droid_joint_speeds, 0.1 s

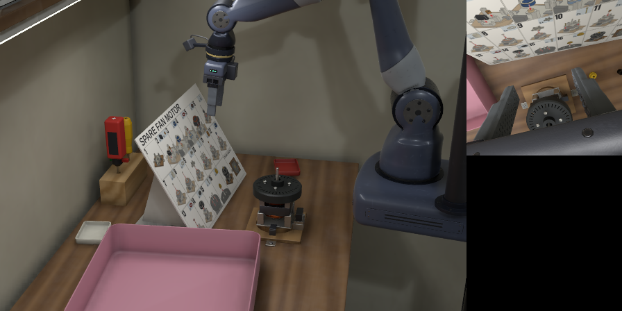R joints -11 29 81 0 64 3, 529 92 297, 10 2 -99, 14 -99 0, 62. Torso joints 572. Base. Camera -75 1651 912, 31 -86 -41, -94 -34 0

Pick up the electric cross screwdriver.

[0.13, 0.49, -0.84, 0.03, 0.24, -0.13, 0.44, 0.000, 0.000, 0.000, 0.00]
